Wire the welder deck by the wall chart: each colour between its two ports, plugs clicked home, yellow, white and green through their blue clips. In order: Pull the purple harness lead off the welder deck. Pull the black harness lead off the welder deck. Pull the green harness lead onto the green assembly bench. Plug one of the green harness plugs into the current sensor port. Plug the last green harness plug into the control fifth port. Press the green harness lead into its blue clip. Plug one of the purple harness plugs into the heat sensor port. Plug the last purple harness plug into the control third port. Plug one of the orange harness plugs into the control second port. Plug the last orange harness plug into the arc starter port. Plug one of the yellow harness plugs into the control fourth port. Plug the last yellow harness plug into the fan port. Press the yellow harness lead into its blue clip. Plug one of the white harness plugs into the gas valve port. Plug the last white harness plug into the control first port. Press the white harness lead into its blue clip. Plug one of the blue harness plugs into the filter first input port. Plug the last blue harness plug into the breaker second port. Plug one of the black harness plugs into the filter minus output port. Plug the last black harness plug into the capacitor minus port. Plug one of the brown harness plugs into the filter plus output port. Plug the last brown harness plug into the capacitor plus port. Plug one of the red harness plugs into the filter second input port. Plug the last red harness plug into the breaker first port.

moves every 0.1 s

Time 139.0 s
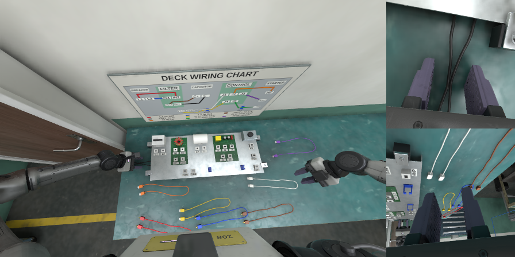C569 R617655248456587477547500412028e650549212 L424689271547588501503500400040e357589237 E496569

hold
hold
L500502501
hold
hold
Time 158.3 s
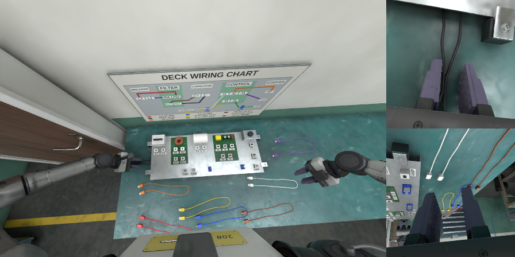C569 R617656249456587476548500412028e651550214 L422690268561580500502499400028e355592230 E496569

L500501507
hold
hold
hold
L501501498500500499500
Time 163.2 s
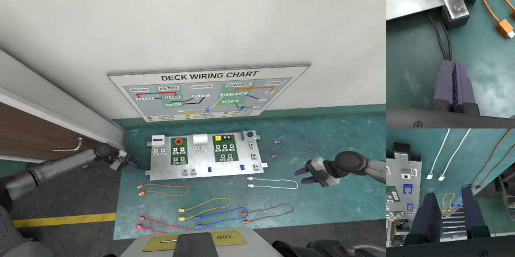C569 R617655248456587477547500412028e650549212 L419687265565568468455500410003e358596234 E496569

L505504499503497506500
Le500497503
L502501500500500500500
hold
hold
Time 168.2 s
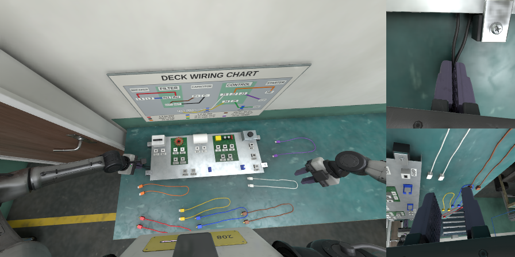C569 R617655248456587477547500412028e650549212 L424688266528596497489500401003e357590238 E496569

L506496502499497493500
L504498500499497489500
L500500500499498485500
L498501500499498481500e496502487
L498501501499497479500e495509479
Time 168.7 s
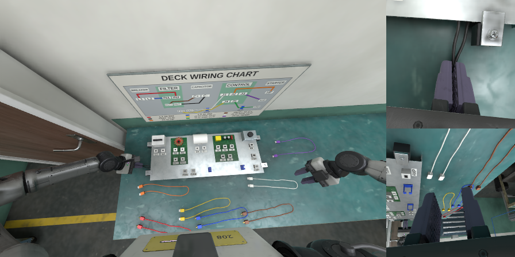C569 R617655248456587477547500412028e650549212 L425688267551586496493500400003e356589235 E496569

L498501501499497480500
L498500501500498483500
L499499502501499490500
hold
hold
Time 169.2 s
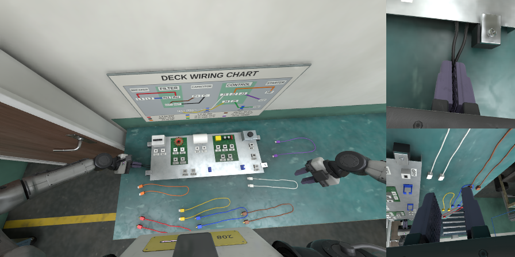C569 R617655248456587477547500412028e650549212 L424688267567574498496500400003e355593228 E496569

L500500500500500500500
L500500500500500499500
L501500500500500496500
L502501500500501493500
L502501500500501494500
hold
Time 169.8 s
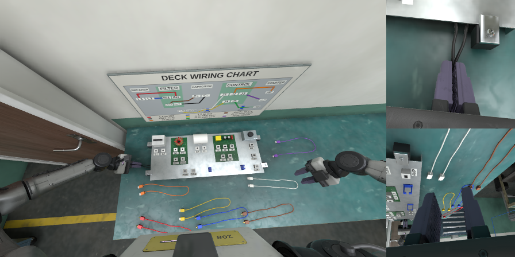C569 R617655248456587477547500412028e650549212 L424688267572569497495500400003e355595227 E496569

hold
hold
L503503500500500508500
L504504500500500514500
L503503500500500511500
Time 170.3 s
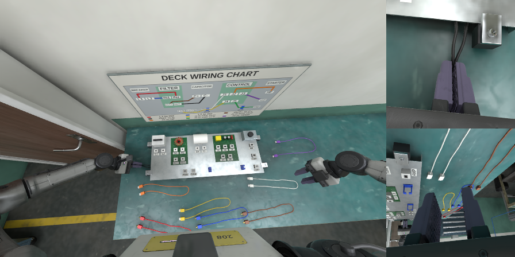C569 R617655248456587477547500412028e650549212 L425688267565576497495500400003e355593229 E496569

hold
hold
hold
L504501499500504499500
L507500499500507499500
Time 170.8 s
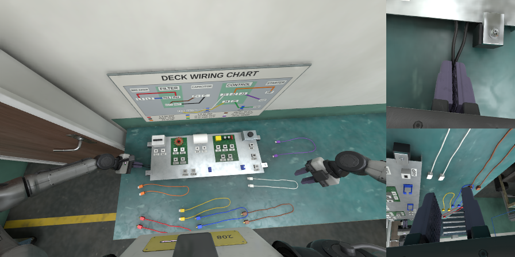C569 R617655248456587477547500412028e650549212 L425688267562579497495500400003e355593230 E496569

L510500499500507499500
L512501499500504499500
L511501498
L512501497
L514501497
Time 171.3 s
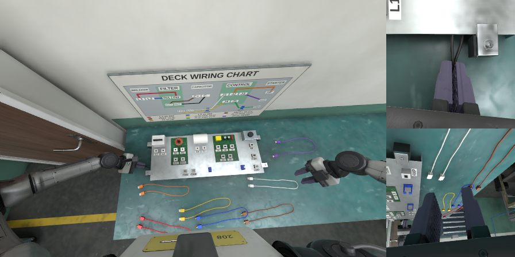C569 R617655248456587477547500412028e650549212 L429688267562578492487500401003e357594233 E496569

L514501497500500499500
L513500498
L513501497
L512501498499500499500
L510501498
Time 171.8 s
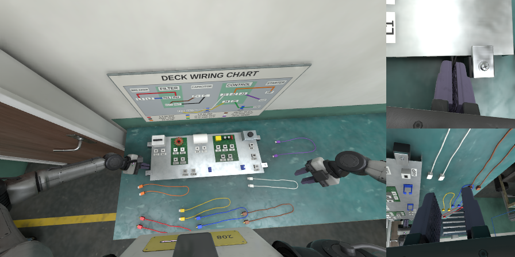C569 R617655248456587477547500412028e650549212 L435688266562578492487500401003e358596235 E496569

hold
L504501499500500499500
hold
hold
L502500500500500505500
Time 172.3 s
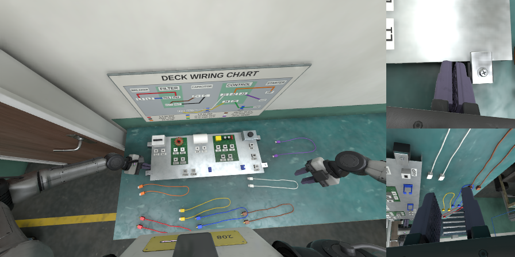C569 R617655248456587477547500412028e650549212 L436688265563577492487500401003e358596236 E496569

L503499499501500510500
L503497499502501515500
L504497499502501516500e505493516
L503497500502500516500
L502498501502500513500
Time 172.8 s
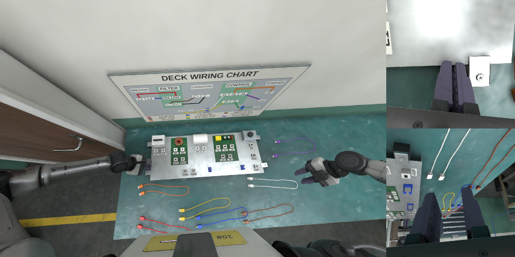C569 R617655248456587477547500412028e650549212 L437687265542590494486500401003e360593242 E496569

L499498501501500508500
L496499501
L493500502
L490500502
L489500502
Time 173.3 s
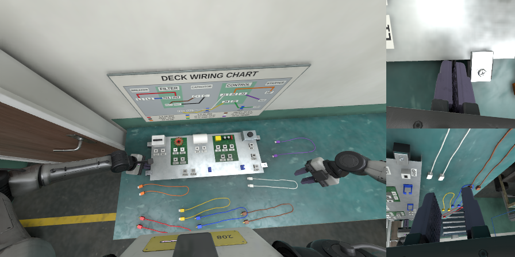C569 R617655248456587477547500412028e650549212 L435687266536593495486500401003e360593242 E496569

L489500502500501500500
L488500503500502500500
L488500503500502500500
L488500503500502500500
L488500504500503500500
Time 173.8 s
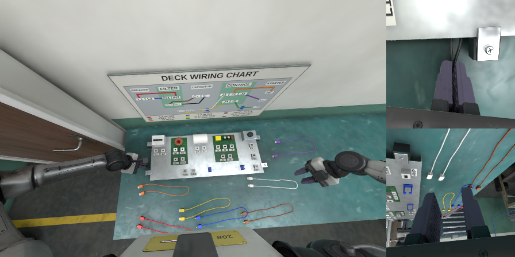C569 R617655248456587477547500412028e650549212 L429687267536593494484500401003e358590240 E496569

L487500504
L486500504500502501500
L485500504500502501500
L486500505500502500500
L485500505
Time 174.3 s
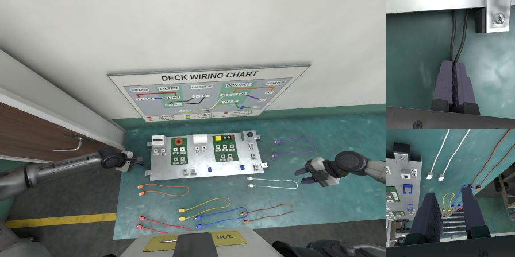C569 R617655248456587477547500412028e650549212 L422687269535593493480500402003e357588238 E496569

L484500505500501500500
L483500504
L483500504500499500500
L483500503500498500500
L481500503500497500500e496494493
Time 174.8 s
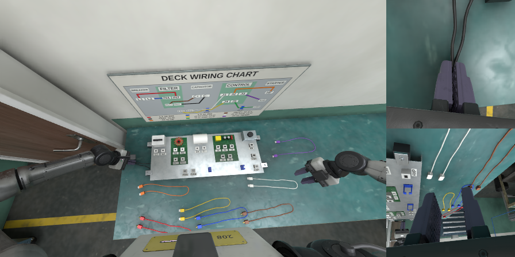C569 R617655248456587477547500412028e650549212 L414687272535593493480500402003e355586235 E496569

L481499502500497500500e497494495
L481499502500497500500
L480499502500496500500
L479500500500496500500
L478500500500496501500
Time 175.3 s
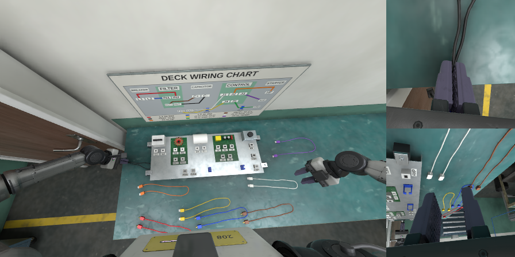C569 R617655248456587477547500412028e650549212 L403687273536593495486500401003e353583231 E496569

L478499500500495501500
L478499500500495500500
L477499500500495500500
L480500500500496500500
L484500500500497500500
